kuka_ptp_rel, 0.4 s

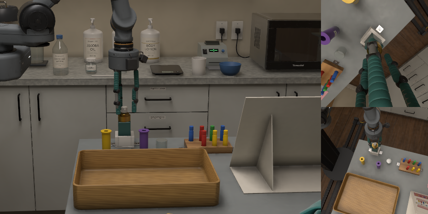R joints 16 -30 36 133 -4 13 108, 479 18 132, 0 0 -100, -99 12 0, 51. Torso joints 908. Camera 460 -1724 629, 8 96 -27, 100 -8 1

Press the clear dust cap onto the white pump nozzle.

PTP_REL {A1 0.00, A2 0.15, A3 -1.25, A4 -0.04, A5 -0.27, A6 1.47, A7 -0.63}
GRIP(58.1)
